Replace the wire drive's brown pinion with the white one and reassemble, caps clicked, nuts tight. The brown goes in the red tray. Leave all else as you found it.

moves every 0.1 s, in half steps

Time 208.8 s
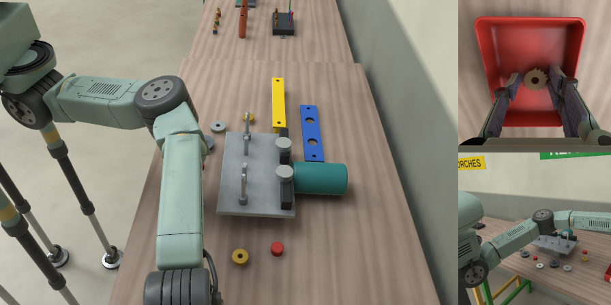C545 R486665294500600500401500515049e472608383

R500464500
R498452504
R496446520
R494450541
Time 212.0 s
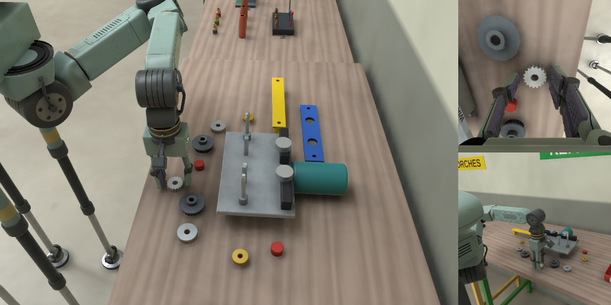C545 R468664391500600500400500508049e457605480

R500516500
R500508500500500500483
hold
R500502500
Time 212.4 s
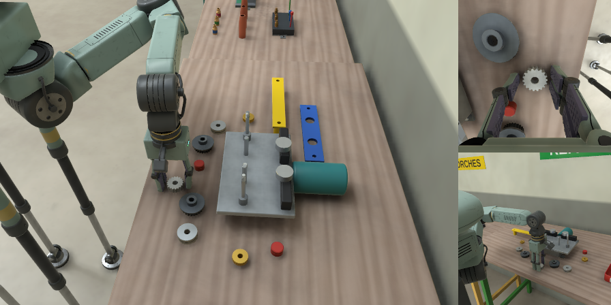C545 R468666391500600500400500508049e457606480

hold
hold
hold
hold
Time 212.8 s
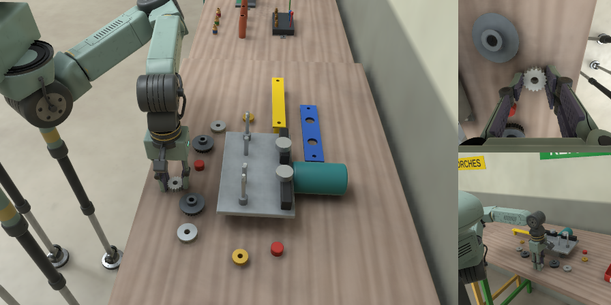C545 R468666391500600500400500508035e457606480

hold
hold
R500492500500500500496
R502482501
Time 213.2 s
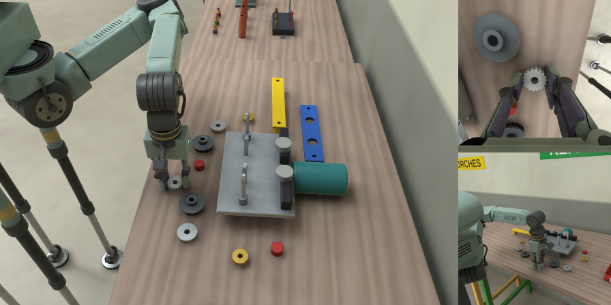C545 R468665391500600500400500508035e457606480

R508468501
R517458501
R535452499
R552450500
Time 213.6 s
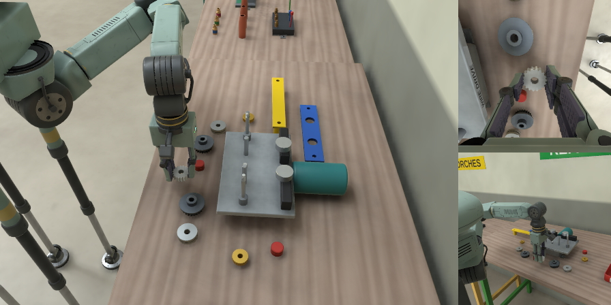C545 R474656391500600500400500508035e457603480

R569452500
R582454499
R589462500
R586472501
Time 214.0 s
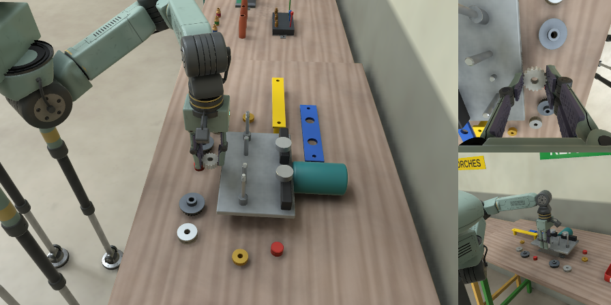C545 R492646391499600500400499508035e460600475

R578480500
R569490500
R556500501
R543510500
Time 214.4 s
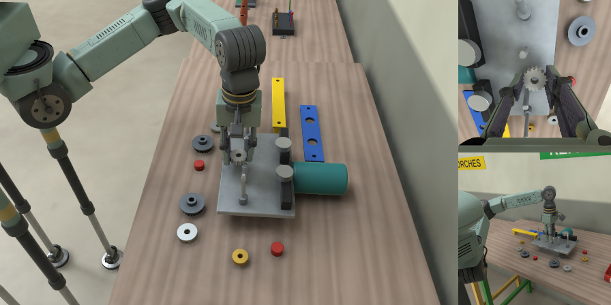C545 R506645391500600500400500508035e464601470

R526514500
R513514499
R504508500
hold
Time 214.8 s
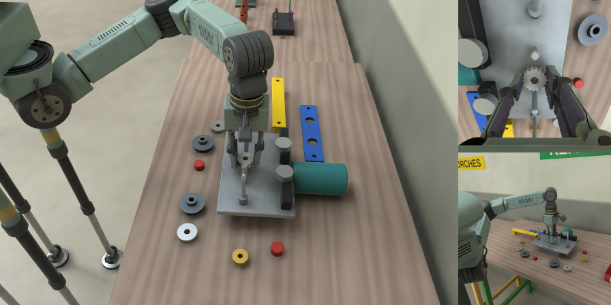C545 R508647391500600500400500508035e465602469

hold
R500504500
R500508500
R498512499
R498514499
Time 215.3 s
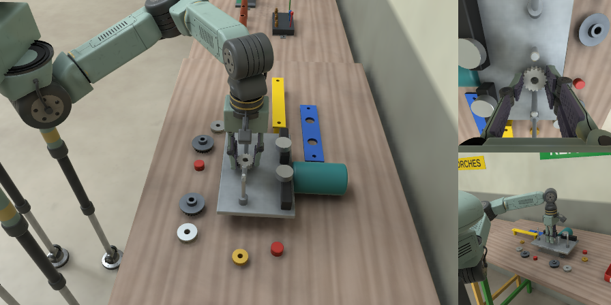C545 R508649391500600500400500508035e465603469

R500516500
R500516500
R500512500
R500508500
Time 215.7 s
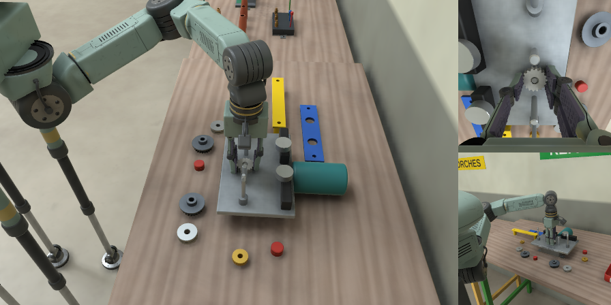C545 R508652391500600500400500508035e465604469

hold
hold
R500502500500500500514
R500500500
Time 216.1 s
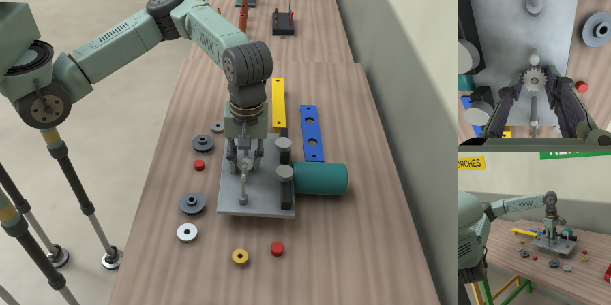C545 R508652391500600500400500508039e465604469

R500492500
R500480500
R500464500
R497450503
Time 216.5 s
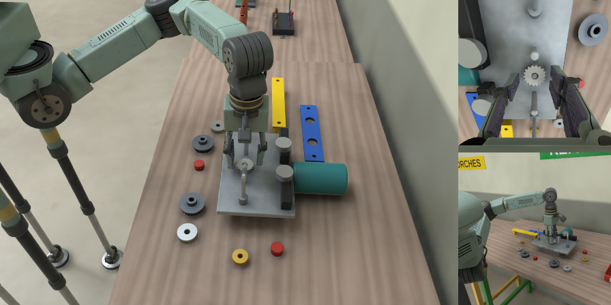C545 R508646391500600500400500508049e465602469

R488436514
R480430528500500500486
R463446547
R450470564
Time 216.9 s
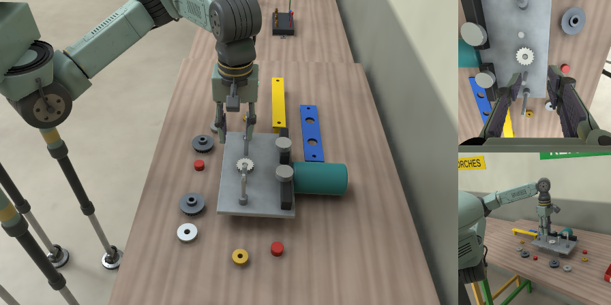C545 R502634399501600500400501508038e459596473

R443498576
R440522577
R442542573e432520569
R450556564e429512562
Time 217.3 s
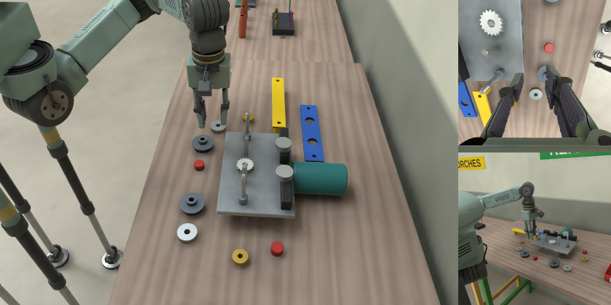C545 R489639415501600500400501508035e445599489

R459562552501500503500e443520548
R469560539e461530536
R479556526
R488548514
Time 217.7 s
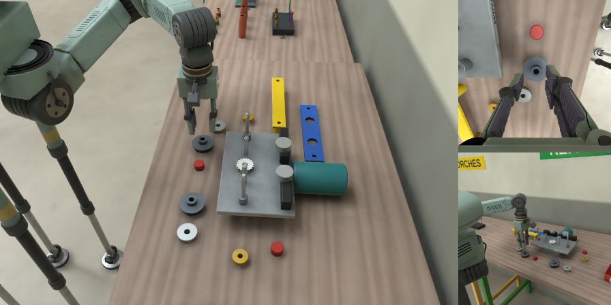C545 R483652423500600500400500508035e436605497

R495534507
R498524504
R500510500
hold
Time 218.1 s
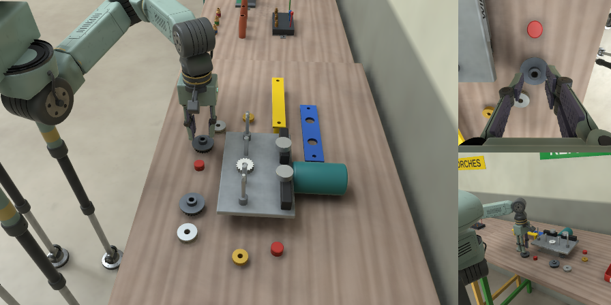C545 R483656423500600500400500508035e435608499

R500500500
hold
R500502500
R500508500
R500516500
R500522500
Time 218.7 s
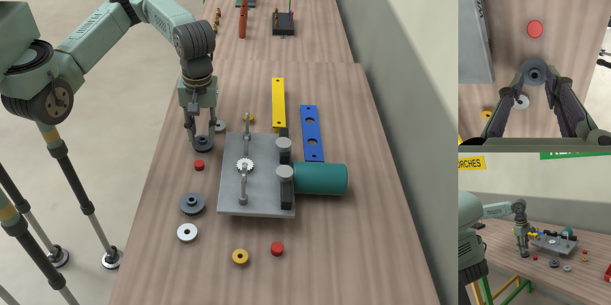C545 R483658423500600500400500508035e435609499

R500522500
R500516500
R500508500500500500484
hold
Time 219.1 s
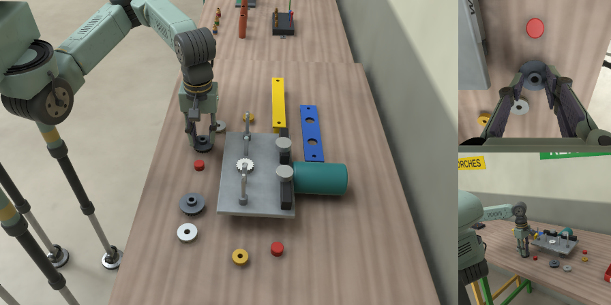C545 R483662423500600500400500508035e435610499

R500502500
hold
hold
hold
R498500499500500500497
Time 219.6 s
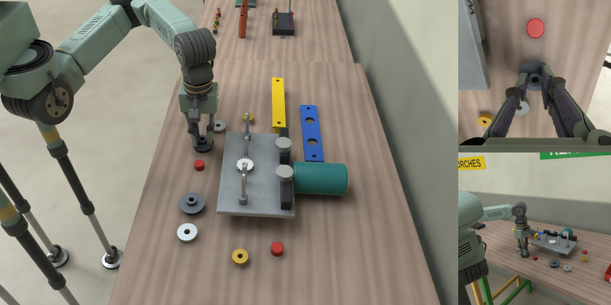C545 R483662423500600500400500508021e435610499

hold
hold
hold
R500492500
R500482500
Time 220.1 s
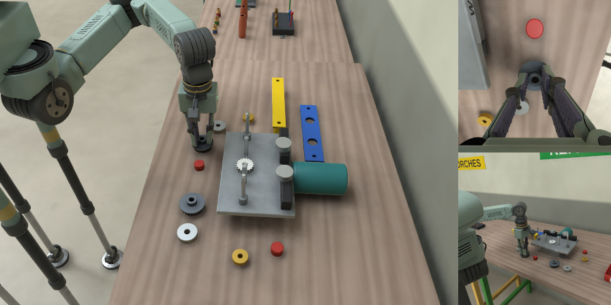C545 R483661423500600500400500508021e435610499

R503466499
R506452496
R513434490
R519422484
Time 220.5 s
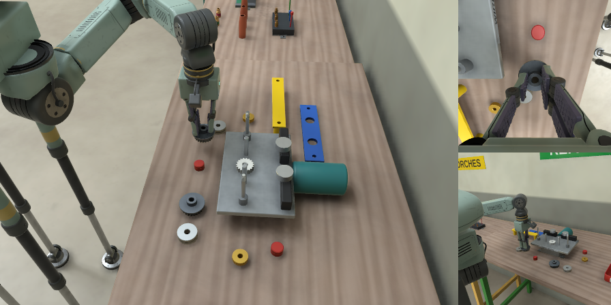C545 R485649422500600500400500508021e436605497

R529418477
R538418470
R546424463
R552430457
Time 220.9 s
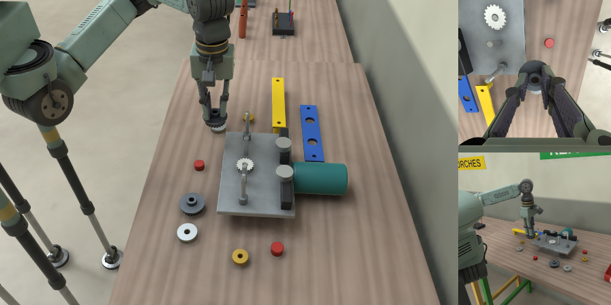C545 R493632415500600500400500508021e444596489

R558442453
R559458451
R552484457
R546506463
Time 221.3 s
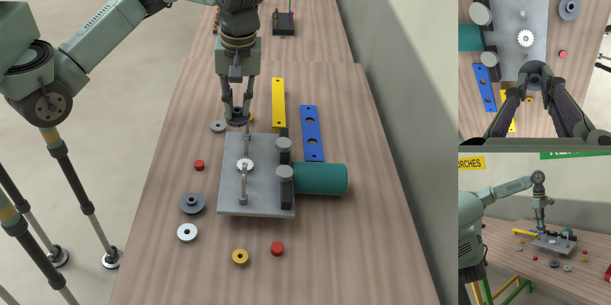C545 R505625405499600500400499508021e454590476

R533524473
R519534484
R509530495
R503520499
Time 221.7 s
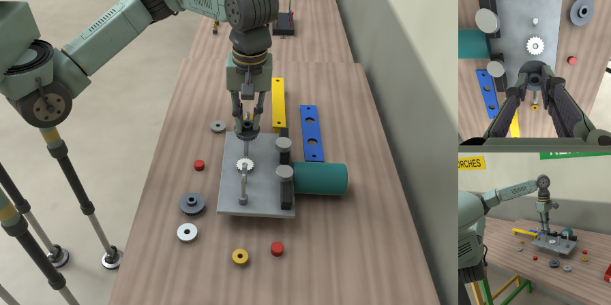C545 R510632402500600500400500508021e458593472

hold
R499500502
R499498502
hold
hold
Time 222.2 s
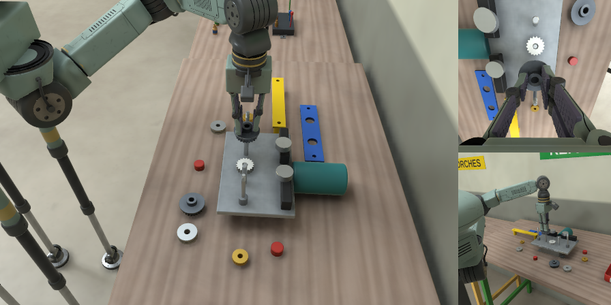C545 R509633402500600500400500508021e458593473

R500502500
R500508500
R500512500
R500512500
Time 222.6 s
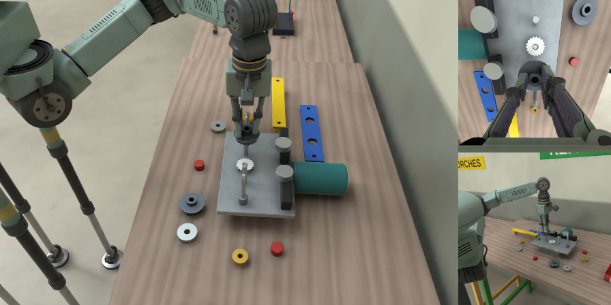C545 R509635402500600500400500508021e458594473

R500508500
hold
hold
hold
R498506499
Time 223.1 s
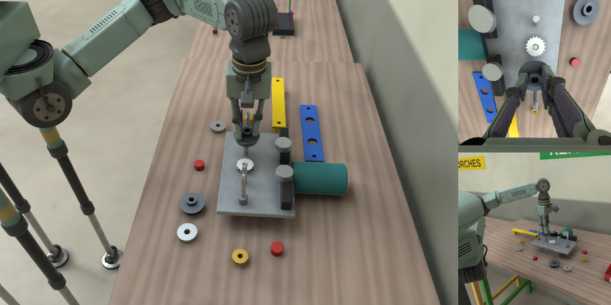C545 R510636402500600500400500508021e459595473

R498518499
R500534500
R500542500
R500538500
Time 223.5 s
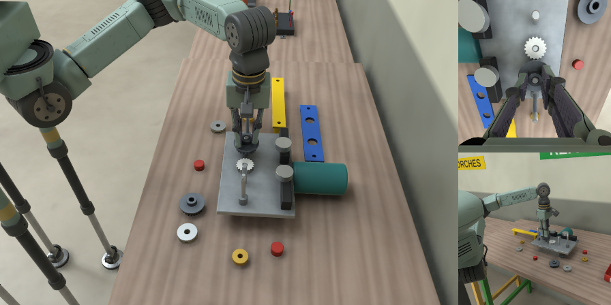C545 R509643402500600500400500508021e459598475

R500528500
R500518500
R500508500
hold
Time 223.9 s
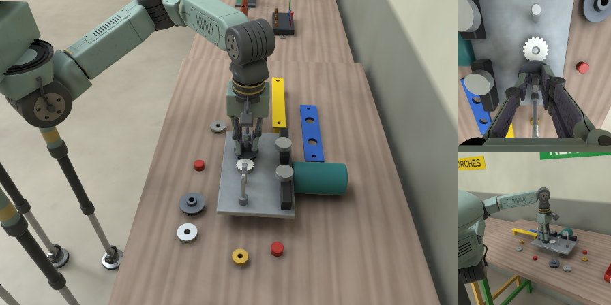C545 R509647402500600500400500508021e459600476

hold
R500502500500500500514
R500500500
R500494500
R498482499
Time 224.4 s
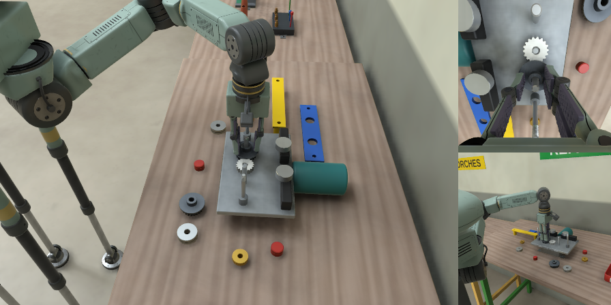C545 R509647402500600500400500508035e459600475

R496468498
R495456496
R486448488
R473448476
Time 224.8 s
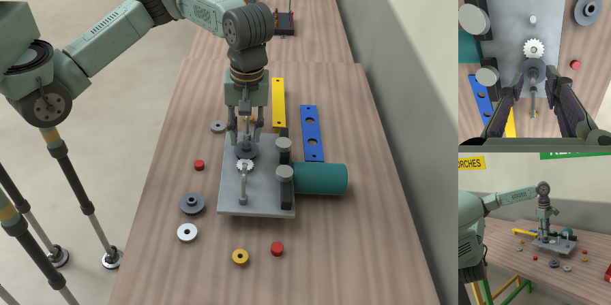C545 R508638400500600500400500508035e459596474

R455468462
R444492453
R438518446
R435536443
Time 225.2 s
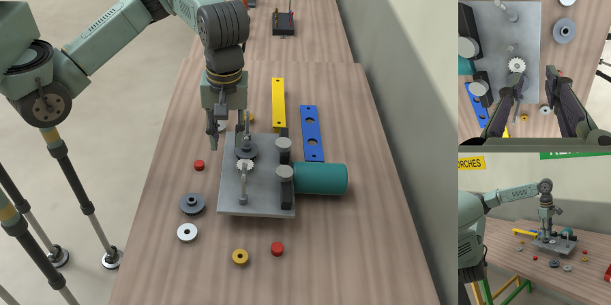C545 R496635390500600500400500508035e459592471

R436548445
R443552450
R452552459e527532483
R462550467e530544484
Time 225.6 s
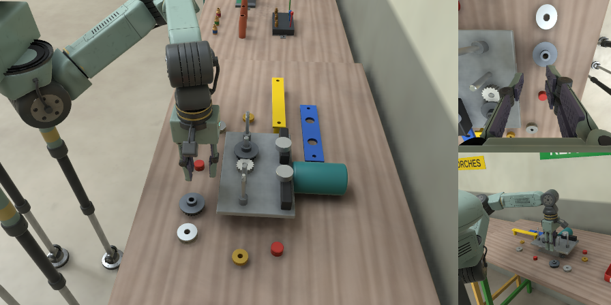C545 R484646380500600501400500508035e463595467

R471544475e522534488
R480538481e513518490
R488528488
R495518496
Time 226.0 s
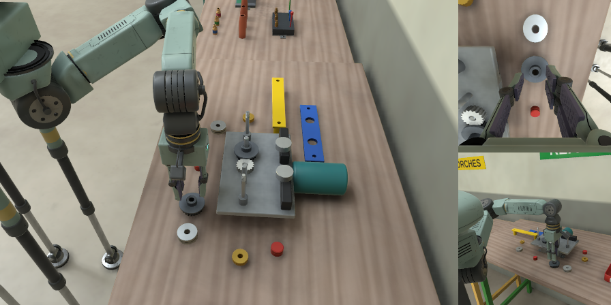C545 R479655375500600500400500508035e467600464

R498508499
hold
R500500500
hold
R500502500
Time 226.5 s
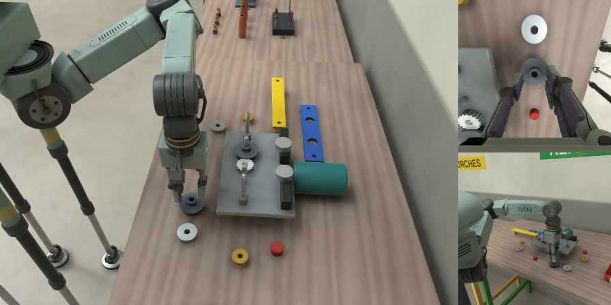C545 R479656375500600500400500508035e467600465

R500510500
R500518500
R500522500
R500520500
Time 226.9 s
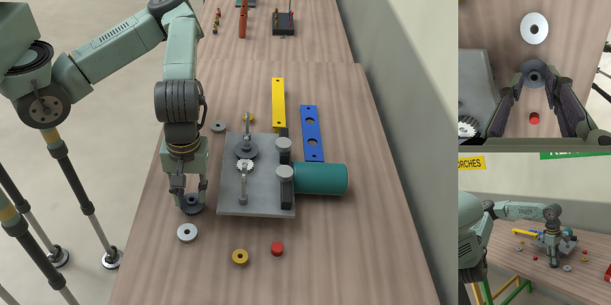C545 R479660375500600500400500508035e467602465

R500514500
R500508500500500500484
R500504500
R500502500
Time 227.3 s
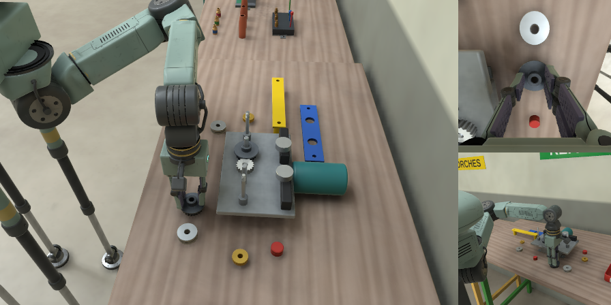C545 R479661375500600500400500508028e468602465

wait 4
R500500500500500500497
hold
hold
R500492500
R500482500
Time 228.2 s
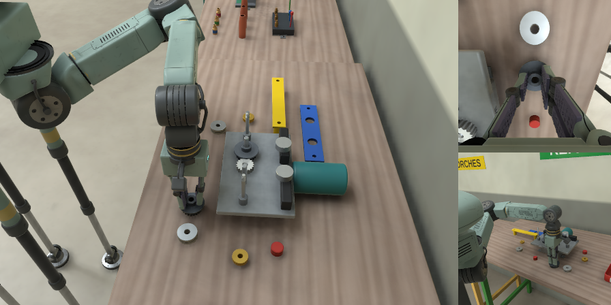C545 R479661375500600500400500508021e468602465

R502464501
R504450502
R514434502
R526424504
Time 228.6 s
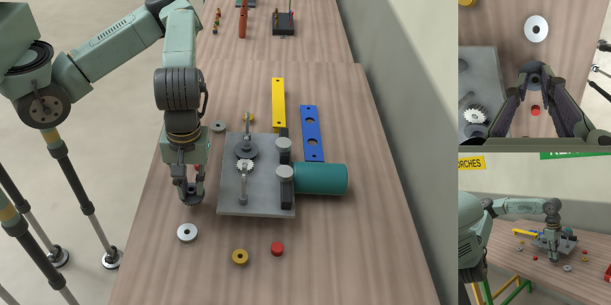C545 R480651375500600500400500508021e466598464

R543418507
R554422510
R564430512
R568440513
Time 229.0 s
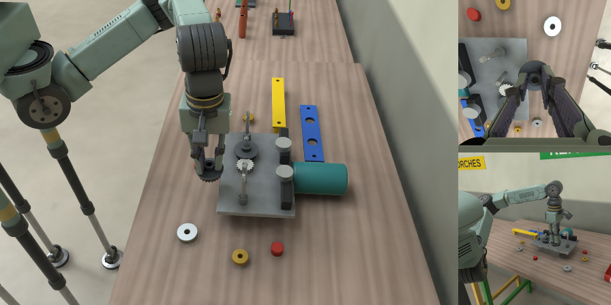C545 R492634378500600500400500508021e465593462

R566456512
R563476511
R551498508
R534516506
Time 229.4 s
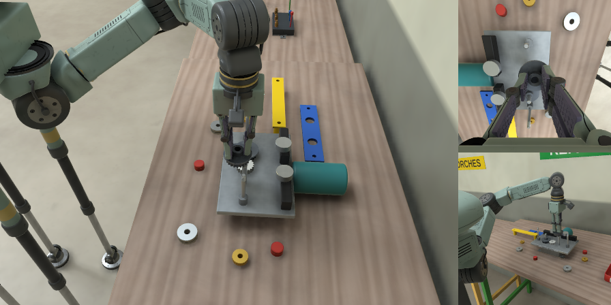C545 R505629380499600500400499508021e467592458

R520520504
R508516501
R500508500
hold
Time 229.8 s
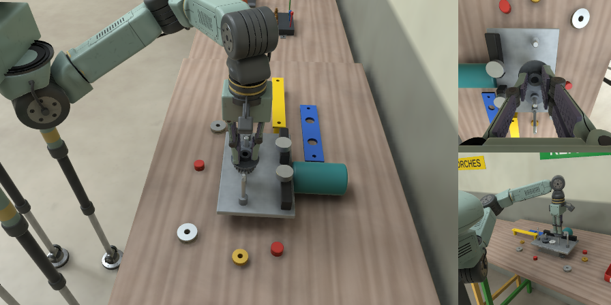C545 R508632380500600500400500508021e468594458

hold
R500498500
hold
R500504500
R500508500
R500512500
